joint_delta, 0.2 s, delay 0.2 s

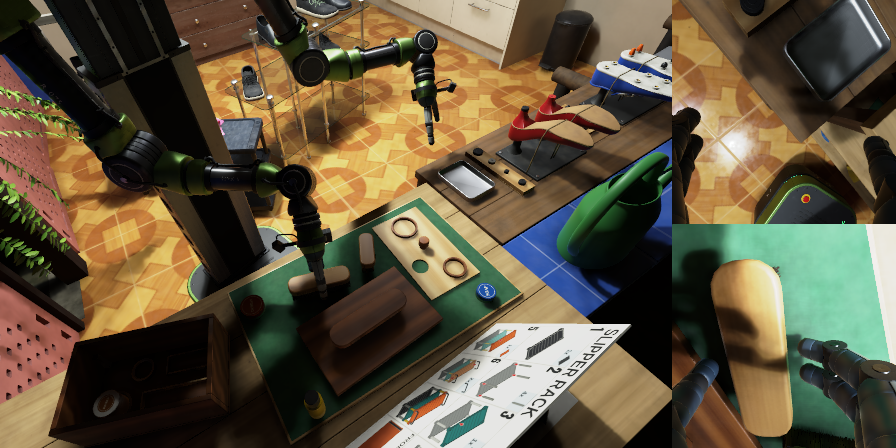R joints -38 8 80 -43 -74 -103, 494 1 46, 7 -4 -100, -85 52 -8, 66, tips 0 -63 146, 12 20 146, -12 20 147. L joints 63 15 76 50 -102 60, 402 591 88, 31 2 -95, 52 -84 15, 126, tips 0 75 145, 12 -74 147, -12 -74 147. Torso joints 697. Base. Camera 899 -265 780, -50 42 -76, 71 70 -8

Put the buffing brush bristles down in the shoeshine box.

R501499498500503502484t500509501i500490498m500490498 B500500500
